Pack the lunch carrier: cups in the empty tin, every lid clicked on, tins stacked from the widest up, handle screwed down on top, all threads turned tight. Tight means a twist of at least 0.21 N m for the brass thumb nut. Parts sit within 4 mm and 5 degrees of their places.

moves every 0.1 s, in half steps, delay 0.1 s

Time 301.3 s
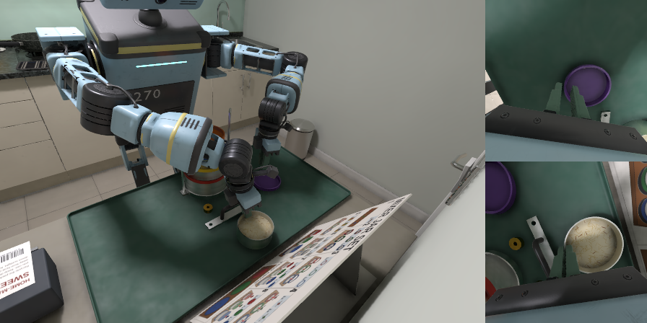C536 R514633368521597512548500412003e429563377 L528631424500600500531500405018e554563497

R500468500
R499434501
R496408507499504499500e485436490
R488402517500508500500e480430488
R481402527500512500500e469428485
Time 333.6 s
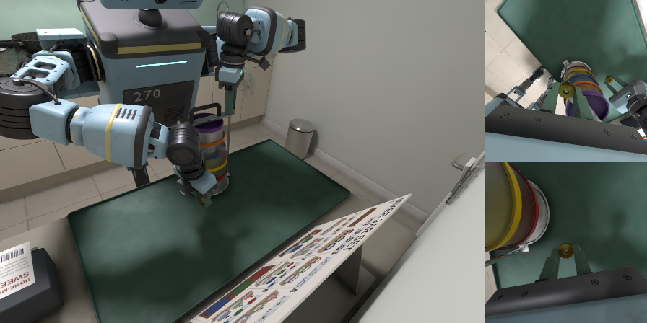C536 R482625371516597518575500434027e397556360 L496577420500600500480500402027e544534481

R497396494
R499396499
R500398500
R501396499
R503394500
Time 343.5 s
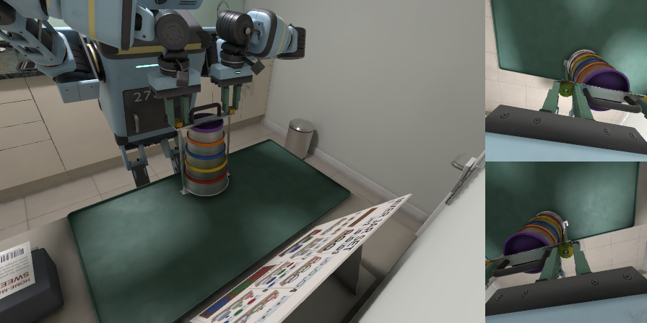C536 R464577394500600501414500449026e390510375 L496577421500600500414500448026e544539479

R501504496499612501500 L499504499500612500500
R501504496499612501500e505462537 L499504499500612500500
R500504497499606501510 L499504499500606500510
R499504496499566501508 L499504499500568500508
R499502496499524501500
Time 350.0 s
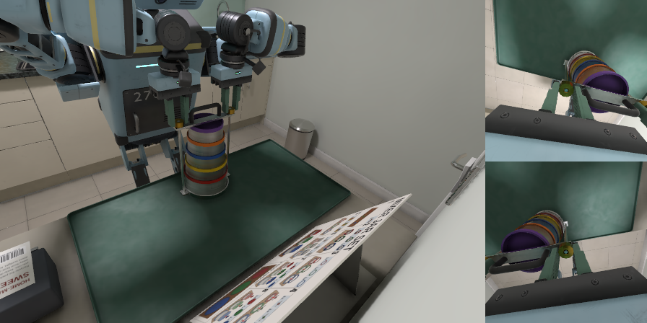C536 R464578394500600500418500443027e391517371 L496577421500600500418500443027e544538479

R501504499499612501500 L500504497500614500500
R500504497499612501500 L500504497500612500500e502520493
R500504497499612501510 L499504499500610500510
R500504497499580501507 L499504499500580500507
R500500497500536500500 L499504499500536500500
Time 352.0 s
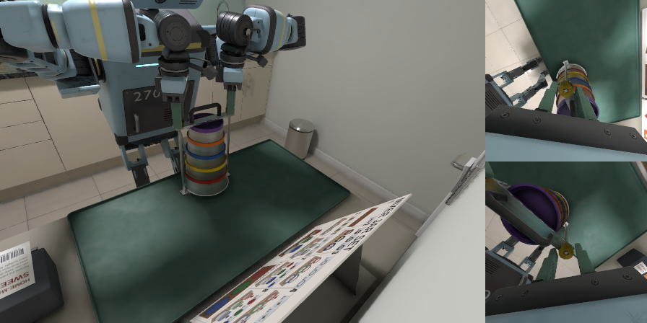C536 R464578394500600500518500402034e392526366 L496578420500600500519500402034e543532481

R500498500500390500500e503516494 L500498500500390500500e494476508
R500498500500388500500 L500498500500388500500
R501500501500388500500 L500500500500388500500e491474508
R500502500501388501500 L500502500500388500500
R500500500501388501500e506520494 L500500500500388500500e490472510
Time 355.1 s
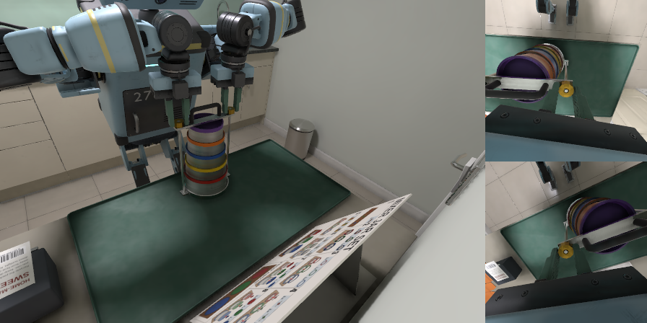C536 R464578393500600500592500539027e395537362 L496578420500600500592500539027e540522485

R500500503500612500500e494476506 L499500501500612500500
R503502503501610499500 L499502501500612500500
R503502503500610497500 L500502503500608500500e506518494
R503502503499610499500e494474508 L501502501500608500500e504512499
R503502503499610499500 L501502501500610500500
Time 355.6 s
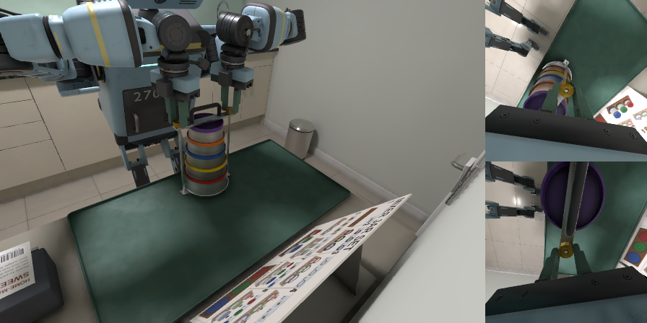C536 R464578393500600500581500441027e393531364 L496578420500600500581500442026e542528483

R504502501499610499500 L501502501500612500500e504522490
R504502501499612499500 L501502501500612500500
R504502501499612499500e496472513 L500502500500612500500e504520493
R506502500499612499500 L500502500500612500500
R506502500499612499500 L501502499500614500500
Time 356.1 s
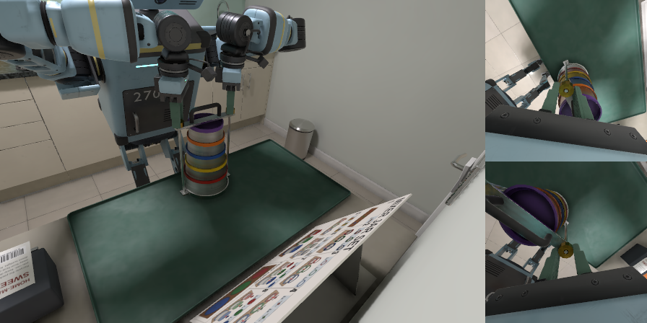C536 R464578394499600500491500400027e392524367 L496578420500600500491500400026e543533481

R504502499499614499500e497468517 L501502499500614500500e503522492
R504502499497614500500 L501502499500612500500
R504502499497612500500 L501502499500612500500
R503502497497612500500 L500502497500612500500e500516492
R503502497497612500500 L500502497500612500500
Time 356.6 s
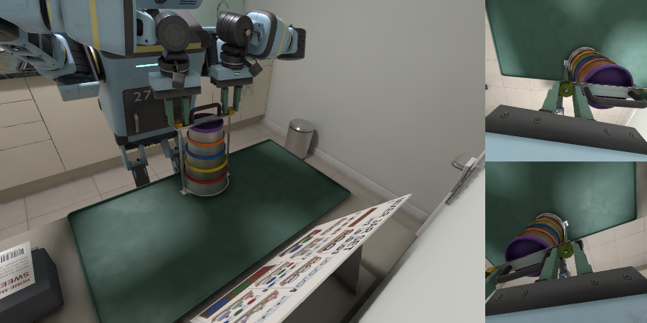C536 R464578394500600501409500458027e391516371 L496578421500600500410500457026e545540479

R501502496499612501500e500464525 L500502497500612500500
R501502496499612501500 L500502497500612500500
R500502497499588501510 L499502499500588500510
R499502496499544501507 L497502497500544500507
hold
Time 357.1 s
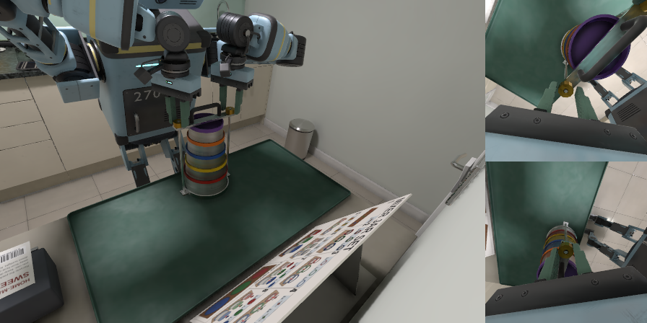C536 R464578394500600500411500545035e391508377 L496578421500600500411500545035e545545477

R500500500
R501500501500474500500e502520484 L501500501500474500500
R501500501500430500500 L501500501500430500500e500486506
R501500499500400500500 L501500499500400500500
R500500500501388499500 L500498500499390499500e500474511
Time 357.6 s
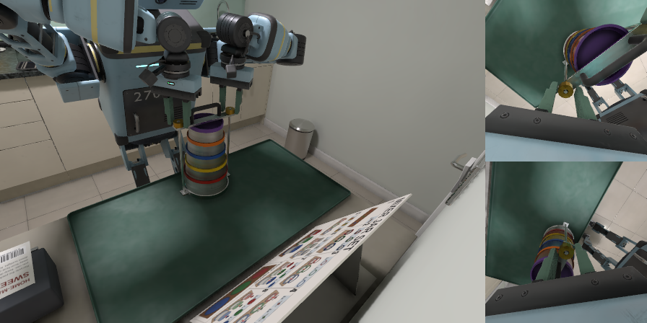C536 R464578394500600500401500515034e391511374 L496578420500600500401500515033e545544477

R500500500500388500500 L500500500500388500500
R500500500500388500500 L500500500500388500500
R500500500500388500500 L500500500500388500500e498476510
R500502500500388500500 L500500500500388500500
R500500500500388500500 L500500500500388500500
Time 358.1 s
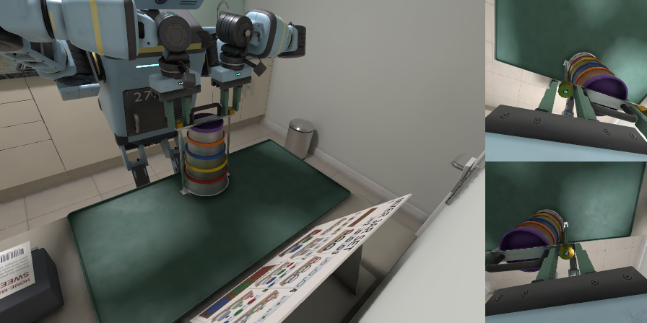C536 R464578394500600500437500423034e392520368 L496578420500600500437500422033e544538479

R500500500501388501500 L501500501500388500500e497478508
R500500500501388501500e504522490 L500500500500388500500
R500500500500392500500e501510496 L500500500500390500500
R500500500500392500500 L500500500500392500500
R500500500500390500500e504520493 L500500500500390500500e494476508
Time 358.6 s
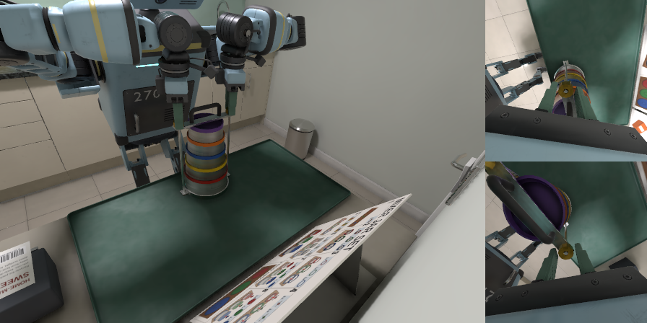C536 R464578393500600499533499406034e393527366 L496578420500600500534500406033e543532481

R500500500500388500500 L500498500500388500500
R500500500500388500500 L500500500500388500500
R500502500501388501500e507522493 L500500500500388500500e491474508
R501500499501388501500 L500500500500388500500
R501500501500388500500 L500498500500388500500e490472510
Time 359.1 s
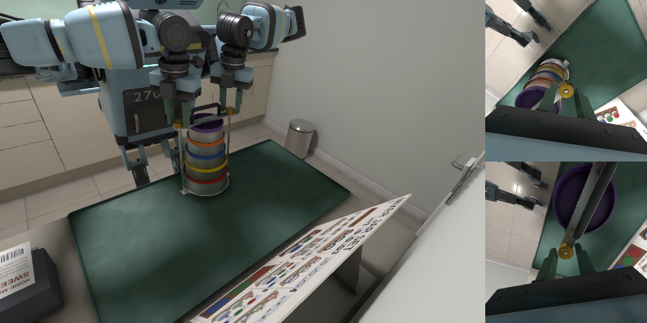C536 R464578393500600500598500481034e394533363 L496578420500600500598500481033e541526483

R501502501500388500500 L500500500499388501500
R500500500500388500500 L500500500500388500500e487470510
R500500500500388500500 L501500501500388500500
R500500500500388500500e506514497 L500498500500388500500e483466511
R500500500500388500500 L500500500500388500500
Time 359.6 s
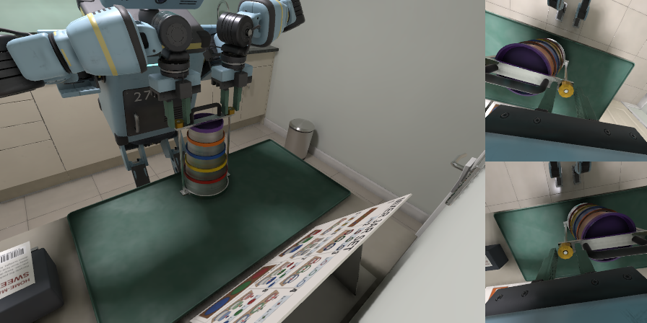C536 R464579394501600500566499575034e396539362 L496578420500600500566500575033e538518485

R500498500499388501500 L500500500500388500500e480468508
R500500500499388501500 L500500500499388501500
R500500500500408500500 L500500500499410501500
R500500500500452500500 L500500500500452500500
hold
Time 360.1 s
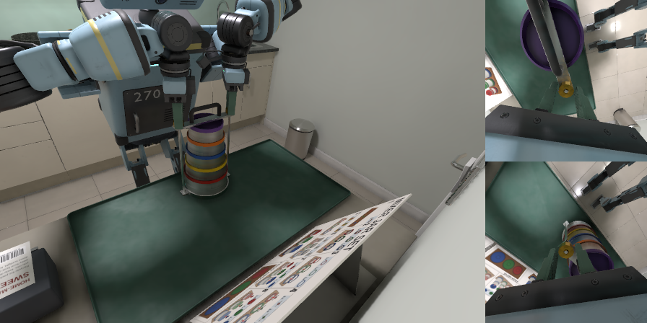C536 R464578394500600500480500598034e397544361 L496578420500600500480500598033e533510488

hold
R500500500500500500500
hold
hold
R500500500500500500485 L500500500500500500485
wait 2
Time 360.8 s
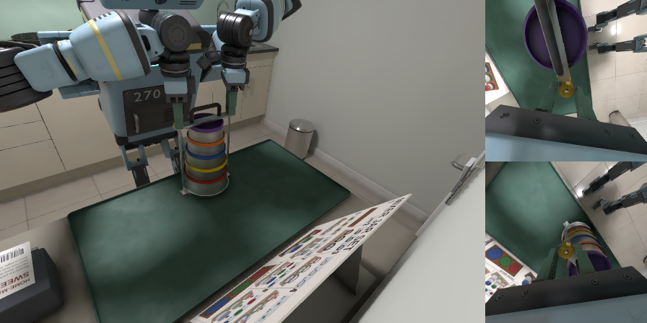C536 R464578394500600500478500598031e397544361 L496578420500600500478500598033e533510487

hold
R500500500500522500500 L500500500500522500500
R500500500500564500500e494484503 L500500500500564500500e524534493
R500500500500598500490 L500500500500598500490
R500500500500610500500 L500500500500610500500
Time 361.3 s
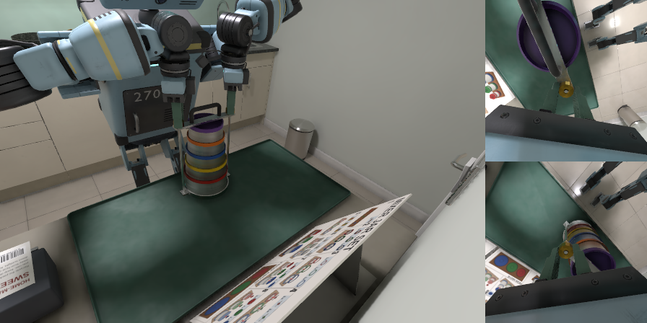C536 R464578394500600500500500600026e397543361 L496578420500600500499500600026e535513487

R500500500500612500500e494480503 L500500500500612500500e517532492
R501500501500612500500 L500502500500612500500
R501500501500612500500 L500502500500612500500e511526492
R501502501499612499500 L500502500500612500500
R501502501499614499500e491474506 L500502500500612500500
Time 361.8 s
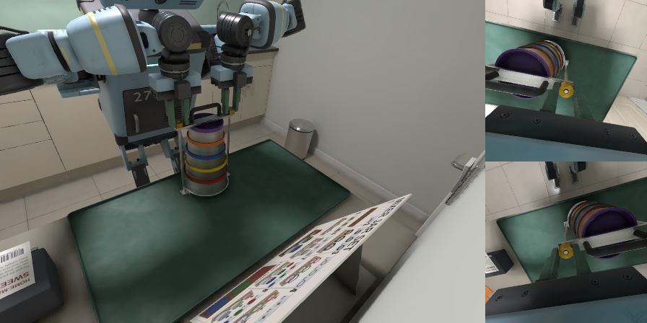C536 R464578393500600500585500552026e395538362 L496578420500600500585500552026e540522485

R501502501500614500500 L500502500500612500500
R501502501500612500500 L500502500500612500500e506524489
R501502501500608500500 L500502500500610500500e502512493
R503502503500608500500 L500502500500608500500
R503502503499610499500e494476508 L500502500501610499500e503518489
